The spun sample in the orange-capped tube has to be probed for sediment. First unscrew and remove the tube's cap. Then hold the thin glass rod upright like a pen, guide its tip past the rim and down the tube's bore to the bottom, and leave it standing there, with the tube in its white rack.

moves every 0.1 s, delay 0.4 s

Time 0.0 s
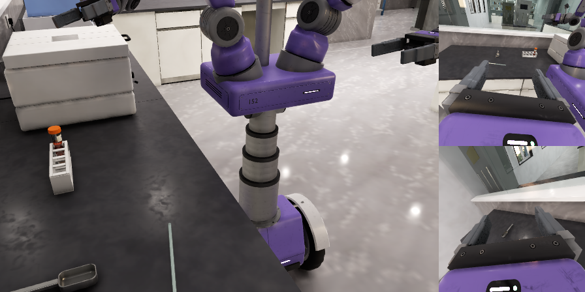C529 R409539483460511409413526541094e480476529 L597557462404513474475510596094e634501531

hold
R499506501500501501500 L496502500500500498500
R497514503501503501495 L489504500500501494500
R494526504501506502500 L479507499499501490500
R491537506501509503491 L471510498498501486496
R489545508501510504500 L466513498499502483500
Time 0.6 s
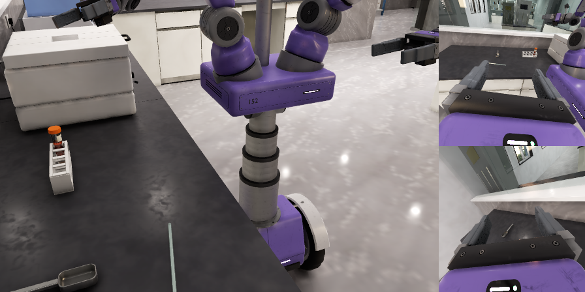C529 R409540483460511409413525542094e480476529 L597557462404514474475511596094e633501532

R487549509502511504496 L464513498499502481500
R487552510502512504500 L463513498499502480500
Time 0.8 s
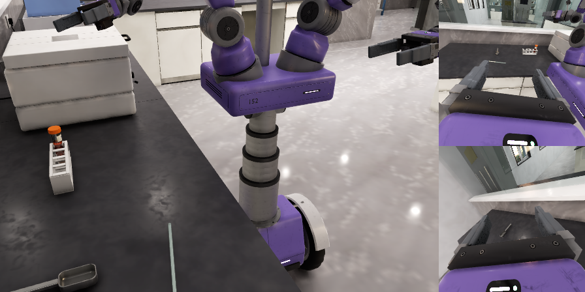C529 R408545484456511411414524545089e476477528 L593558462405520475477513596094e631499532

R488552510502512504496 L462513498499503480496
R490552510502512505500 L463514498499504481500
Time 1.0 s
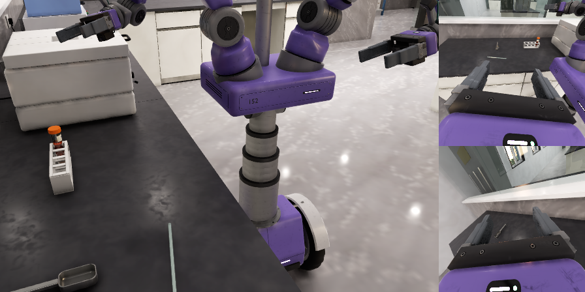C529 R405557486448510415418520553081e467481525 L583562461409535476481517597090e627495532

R491552509502512505496 L463514498499504481500
R492553510502512504500e459556494 L464513498500504481500
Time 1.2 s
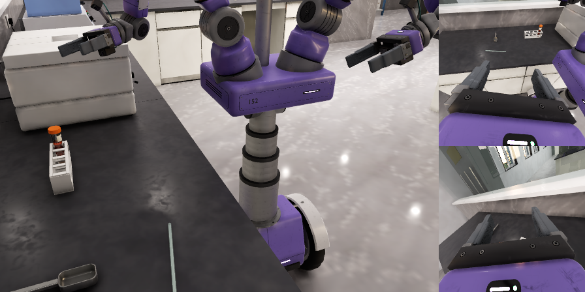C529 R403565487442510419421518559081e456489520 L577564461413544477484520597090e623492533

R491552510502512504496e463556508 L464512498500504481497
R489552511502513505500e466556519 L464512498500504481500
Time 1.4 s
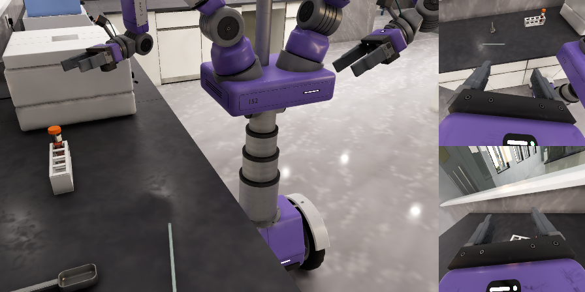C529 R401577490435509425426514566077e445499516 L569567460420556479490522597086e618489532

R489552510502512504496e472557523 L464512498500505480500
R486551507502512504500e478556526 L464513499501506481500
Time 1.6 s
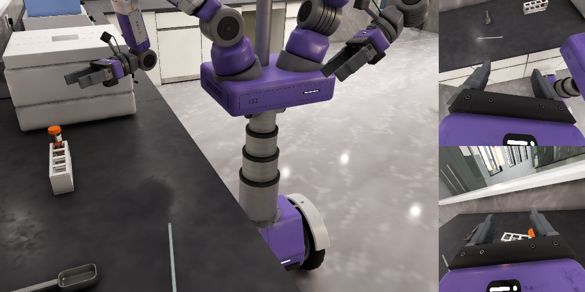C529 R399588491428507431432511572073e436511514 L561570460428567481496523597086e612487531

R481548503502511504496e484553529 L464512499502506481496
R476542499501510503500e491546520 L465512499502505481500
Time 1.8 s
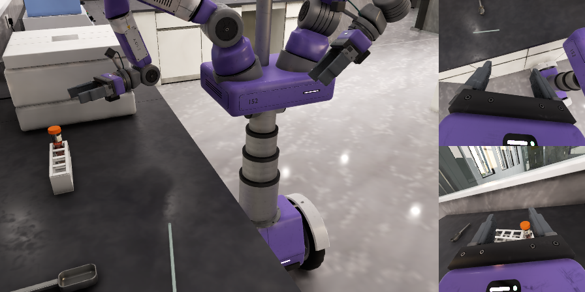C529 R397599494422505438439507579069e429523517 L554572459438576483503523597083e605485529

R473533494501508503500e496537513 L464511499502506481500
R476524491501506502500e498525509 L464511498502506482500e445510490
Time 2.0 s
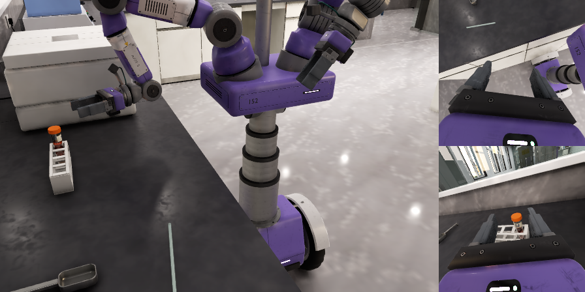C529 R394610495416504446446504584065e424536523 L546575459449585487511522597083e596484526

R482515493501504501500 L465511498503506482497
R489508496 L467510499503506483500
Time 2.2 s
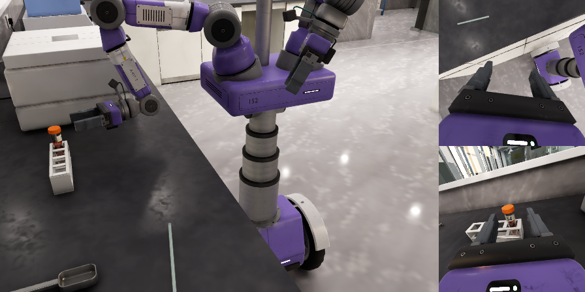C529 R388619495412501453453502588061e421546528 L538578459461591490517518597079e585485524

L470511500503506484500
L476507499502505487500
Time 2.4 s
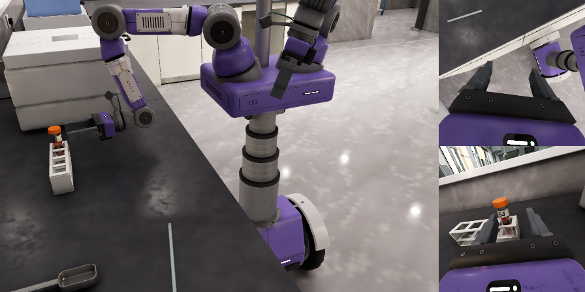C529 R383625493410500457457501590061e421552530 L531580458473596493524514596079e574487522

R501502500501500499500 L482505499502503491500
L490503499501502495500
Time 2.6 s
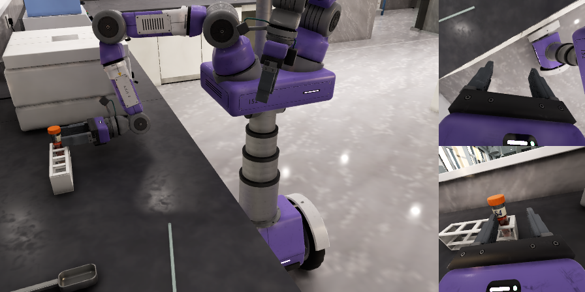C529 R380626492409499458458500591061e421554529 L523582458485599497530508595076e562491519

L496501500
hold
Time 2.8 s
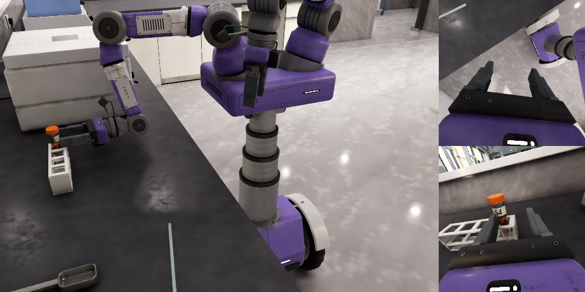C529 R380626492409499458458501591061e421554529 L517584458497600499535502594076e554495518

hold
R502502500
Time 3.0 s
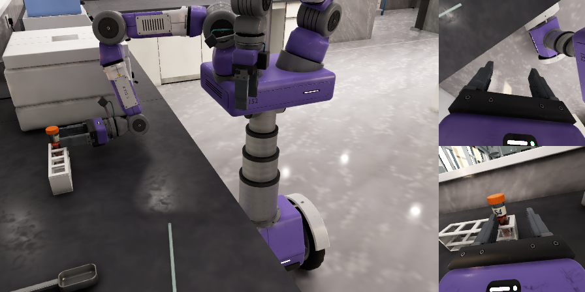C529 R380626492409499458458501591061e421554529 L516585457500600500535500594076e551497517

R507500500
R515498499
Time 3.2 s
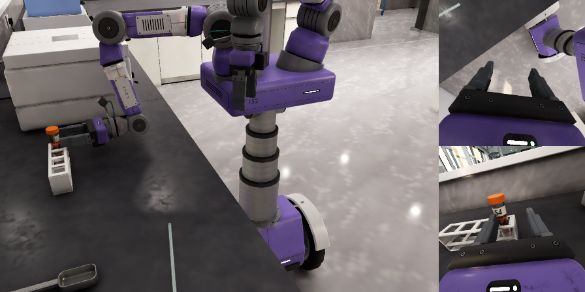C529 R380626492409499458458500591061e421554529 L515585458500600500536500593076e550497517

R522494498e499498505
R525491498e499498509
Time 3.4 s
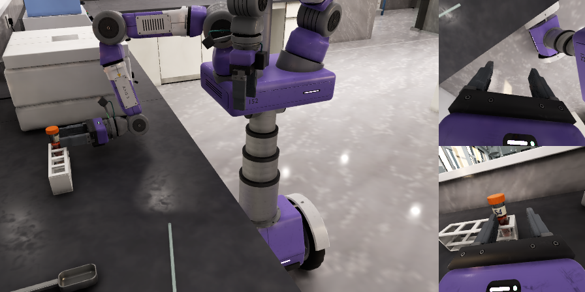C529 R380626492409499459459500591061e421554529 L515585458500600500536500593076e550497518

R521492500501500500500e499500507
R515495499
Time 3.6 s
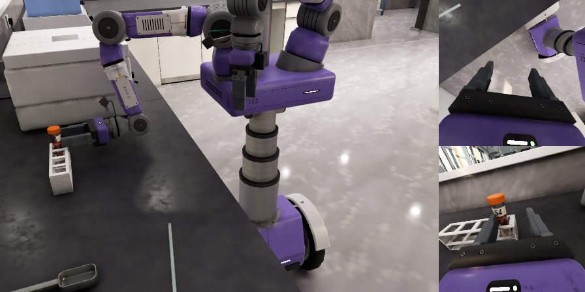C529 R383626492409500459459500591061e421554529 L515585458500600500536500593076e550497517

R508497499
hold
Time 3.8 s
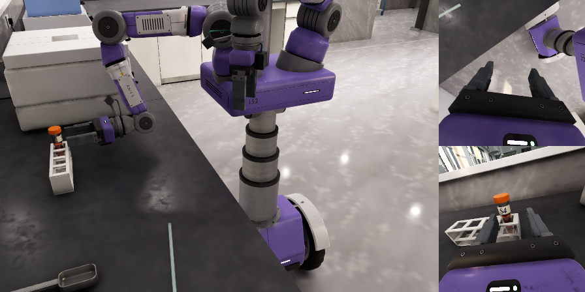C529 R388624492409500458458500591061e421554531 L515585458500600500536500593076e550497517

hold
hold
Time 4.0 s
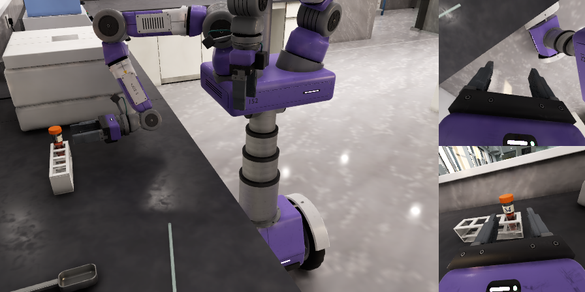C529 R392623492409501459459499591061e421554532 L515585458500600500536500593076e550497517

hold
hold
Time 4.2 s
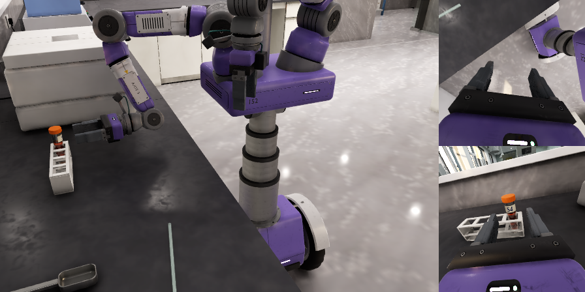C529 R393623492409500458458499591061e421553532 L515585458500600500536500593076e550497517

hold
hold
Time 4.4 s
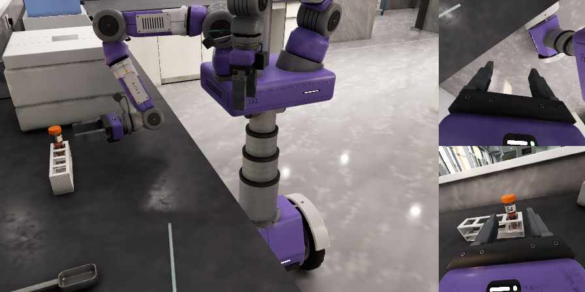C529 R392623492409500458458499591061e421553532 L515585458500600500536500593076e550497517

R494501497500500500494 L500500499500512500500
R488502493500500500486 L500500499500525500500
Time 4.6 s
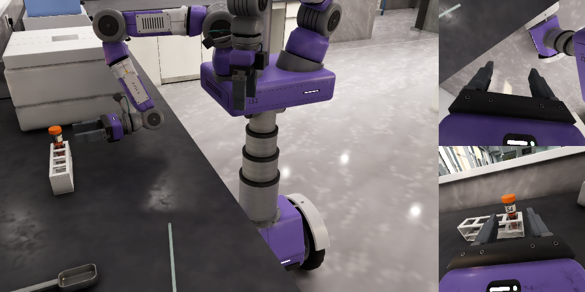C529 R392623492409500458458499591061e421554532 L515585458500600500536500593076e550497517

R482502489499500500500 L500500500500537500500
R479503488499500499485 L500500500500545500500
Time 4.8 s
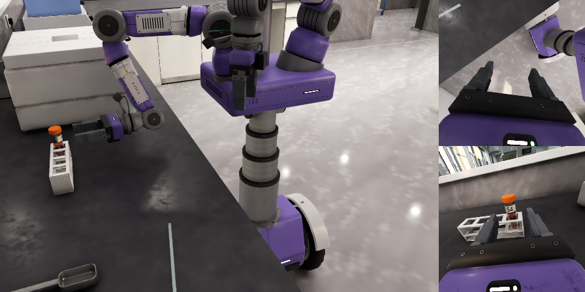C529 R392623492409500458458499591061e421554532 L515585458500600500536500593076e550497517

R480502490 L500500500500549500500
R482501491500500500500 L500500500500549500500
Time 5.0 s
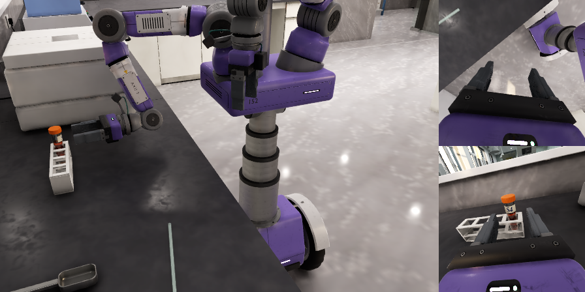C529 R390623490409500458458499591061e421553531 L515585457500600500552500586076e552497517

R485500493 L500500500500549500500
R488500495 L500500500500549500500
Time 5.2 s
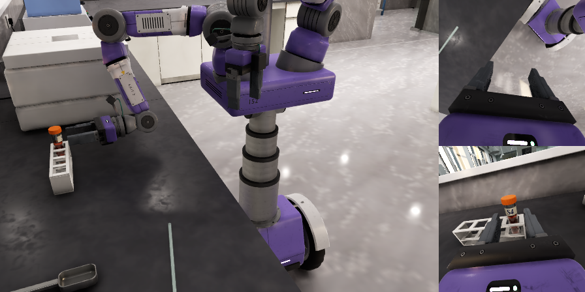C529 R385624488409500458458500591046e421553530 L515585457500600500576500564076e554497515

R493500497 L500500500500549500500
R496500498500500500460 L500500500500549500500
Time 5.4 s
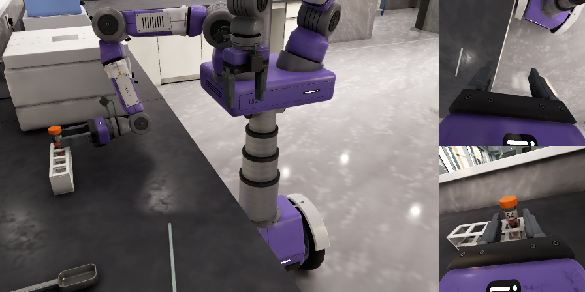C529 R381624486409500458458500591046e421553529 L515585457500600500594500533076e557498513

R498500499500500500460 L500500500500549500500
R499500499500500500460 L500500500500548500500
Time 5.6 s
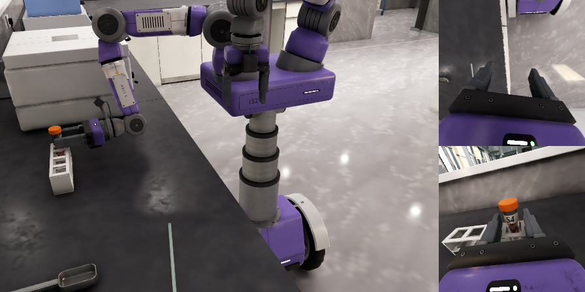C529 R379624485409500458458500591046e421552529 L515585457500600500600500497076e559498512

L500500500500541500500
R500500500500500500465 L500501500501532500500
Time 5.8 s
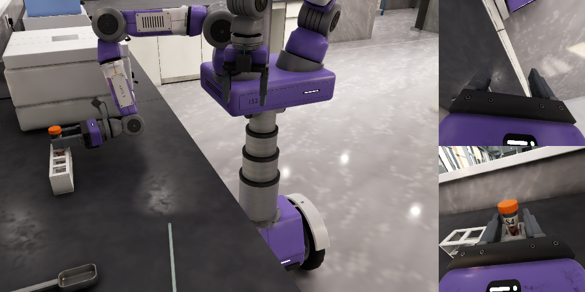C529 R378624484409500458458500591046e421552529 L515585457500600500592500462076e562499510

L500501500501518500500
L500500500500506500500
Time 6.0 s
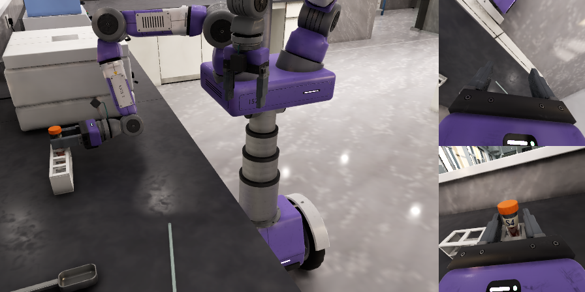C529 R378624484409500458458500591035e421552529 L515585457500600500573500432076e564500508

hold
hold
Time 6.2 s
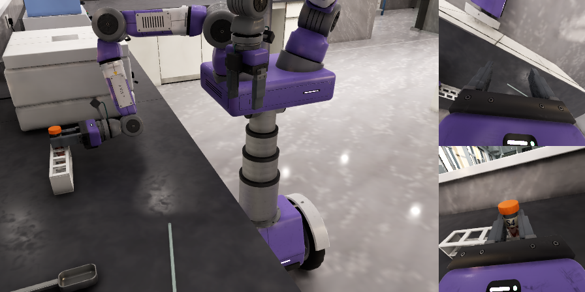C529 R378624484409500458458500591026e421552529 L515585457500600501551501414076e565501507

hold
hold
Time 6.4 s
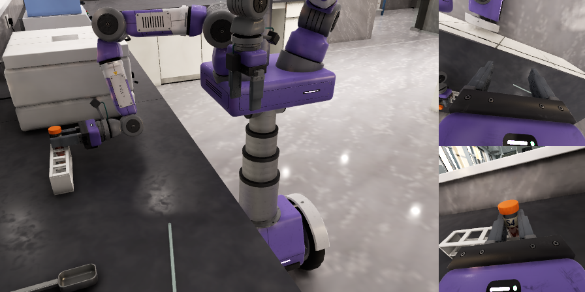C529 R378624484409500458458500591026e421552529 L515585457500600501549501413076e566501507

R501490500 L498500500500503500500
R501480500 L495500501500507500497
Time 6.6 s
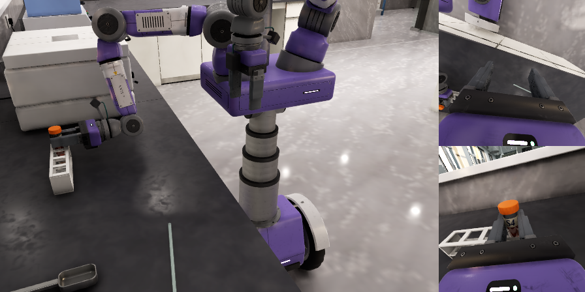C529 R378624484409500458458500591026e421552529 L515585457500600500550501413076e566501507

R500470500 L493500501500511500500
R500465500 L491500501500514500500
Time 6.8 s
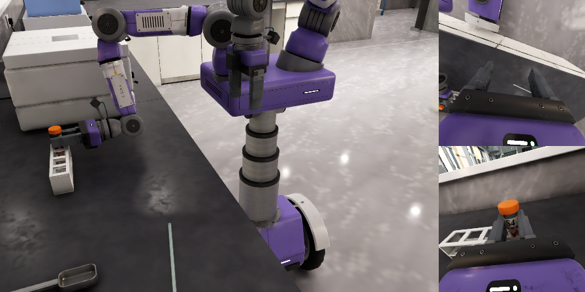C529 R378624484409500458458500591026e421552529 L515585457500600500550501413076e566501507

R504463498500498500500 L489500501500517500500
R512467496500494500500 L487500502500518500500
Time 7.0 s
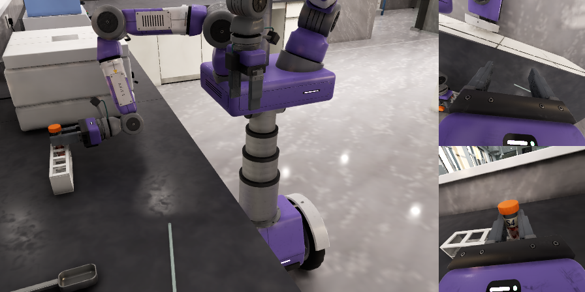C529 R378620484409500458458500591027e421548529 L514585458500600501545501411076e565501507

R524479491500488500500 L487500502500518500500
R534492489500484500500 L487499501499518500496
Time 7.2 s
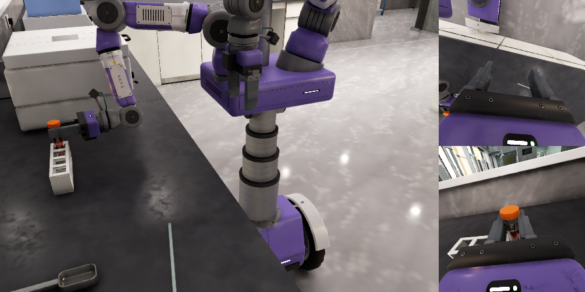C529 R378613484409500458458500591028e422541529 L512585458500600501536501407073e565502506

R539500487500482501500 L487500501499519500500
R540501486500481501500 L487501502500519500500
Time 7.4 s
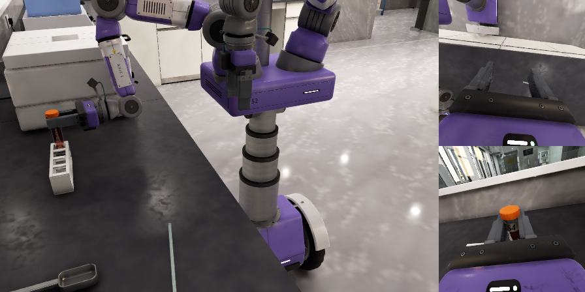C529 R380605483411501455455500589028e423533530 L510585458500600501523501403073e563504505

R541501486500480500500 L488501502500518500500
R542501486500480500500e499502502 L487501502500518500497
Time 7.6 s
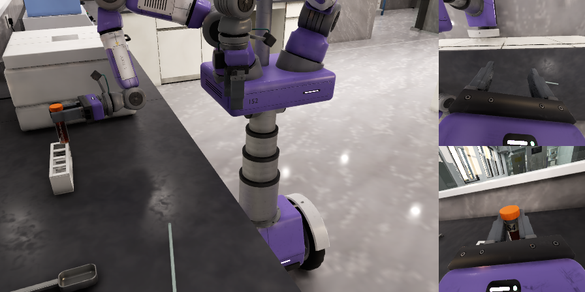C529 R387603481417501445445500583027e424531530 L507584458500600500510500400069e562505505

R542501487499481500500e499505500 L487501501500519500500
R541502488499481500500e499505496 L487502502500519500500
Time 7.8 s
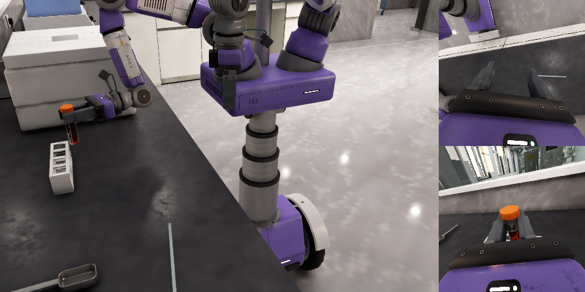C529 R396604478425500434434500575027e424531529 L504585459500600500495500400069e560506504

R542502487500480500500e499502496 L488502501500518500500
R542501488500480500500e500503494 L488502501500518500497
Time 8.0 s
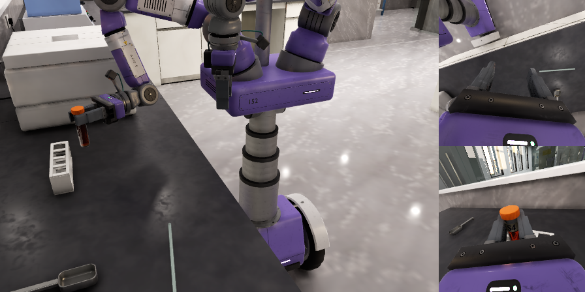C529 R405604475435501424424500565026e424531529 L502585459500600500482500402066e559508504

R542501489500481500500e500503493 L487503502500518500500
R542502489500481500500 L487504502500518500500
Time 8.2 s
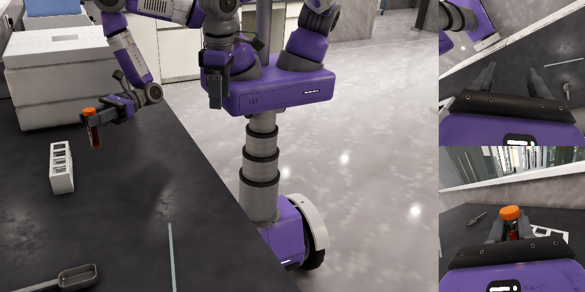C529 R414604473447500415415501553026e424532529 L499585459500600500468500405066e557510503

R543502489500481500500 L487503501500518501500
R543501489500480500500 L488504502500519501500
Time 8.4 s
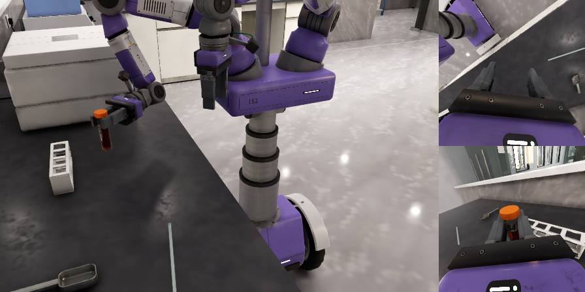C529 R423604470459500409409501541026e424533528 L496585460500600500456500410063e555511503

R543501489500480500500 L487504501500519500500
R542501490500481500500 L487505502500518500496
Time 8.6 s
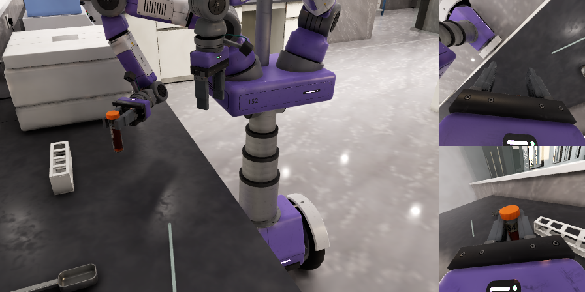C529 R432605468472500404404501528026e424534526 L493586460500600500444500417063e553513502

R542501490500481500500 L487505502500518500500
R543501491500481500500 L487504502499519500495
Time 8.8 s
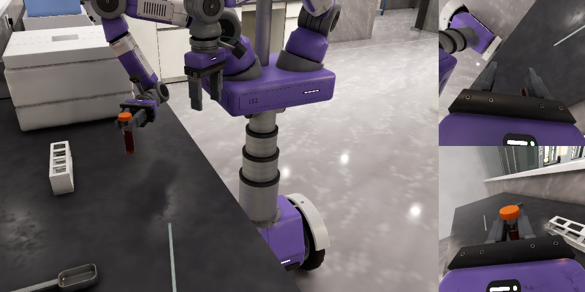C529 R442605466487500401401501513026e424534523 L491587460500600500433500426063e552515502

R543501491500481500500 L487505501499518500500
R542501492500481500500 L488505501500518500500
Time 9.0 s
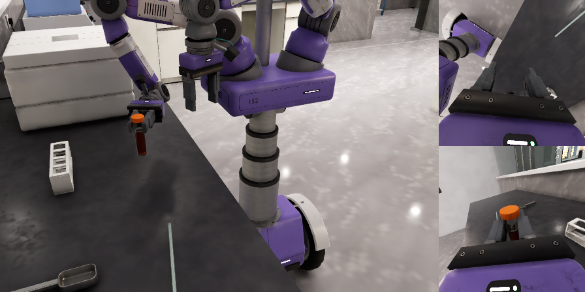C529 R451605464501500400400501499026e424535521 L488588461500600501423500436063e549518502

R537501493500483500500 L489505501500517500500
R532501494500485500500 L490504501500514500500
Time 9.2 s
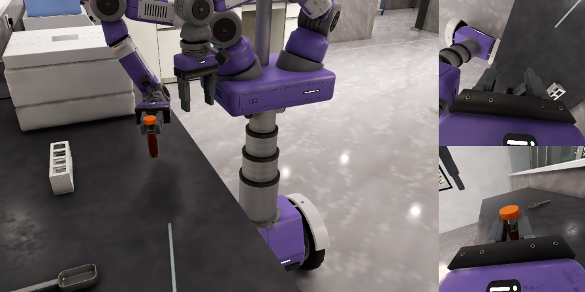C529 R460605462515500401401501485026e425535517 L485589461500600500415500447058e547520502

R525500496500488500500 L492503501500510500497
R518500497500492500500 L495502501500507500497
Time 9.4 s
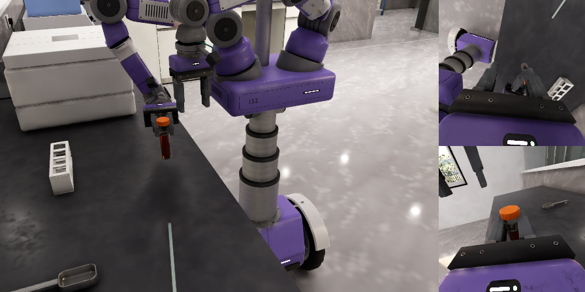C529 R469605460528500404404501472026e426535513 L482590461500600500409500459058e544522502

R509500498500496500500 L498501501500504500500
R503500499500498500500
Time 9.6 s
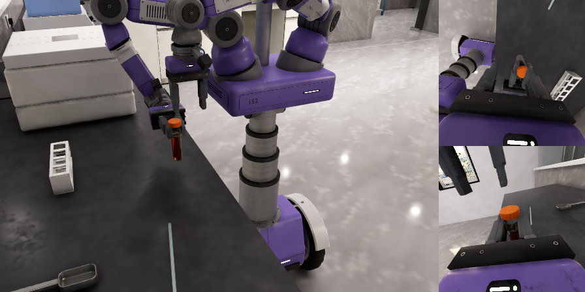C529 R476606459539500408408501461026e427536510 L480591462500600500405500470058e542524502

hold
hold
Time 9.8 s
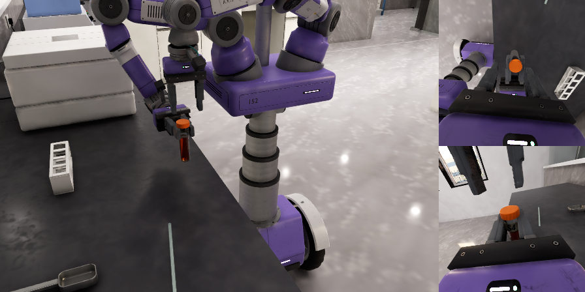C529 R480606458545500411411501455026e428536507 L479592462501600500403501475055e541525503

L500506499
L500513499500500501496
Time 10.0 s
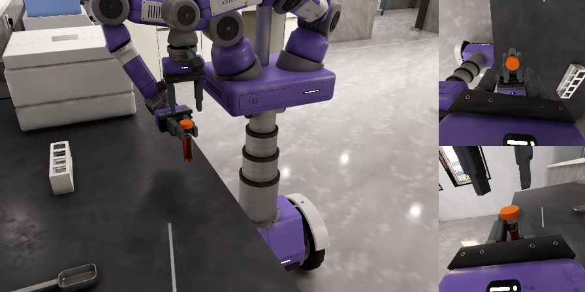C529 R481606458547500412412501453026e428536507 L479592462500600500403500476055e541525503

L500517499
L500517499500500500495
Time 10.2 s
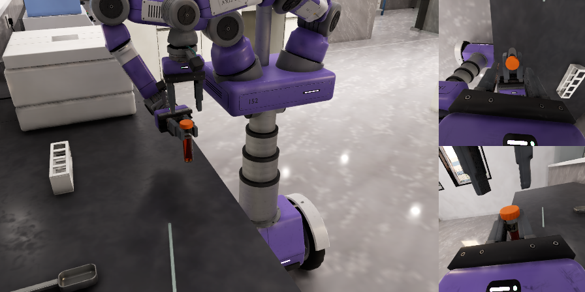C529 R481606458547500412412501453026e428535507 L479592462500600500403500476055e541525503

L500515500
L500512500
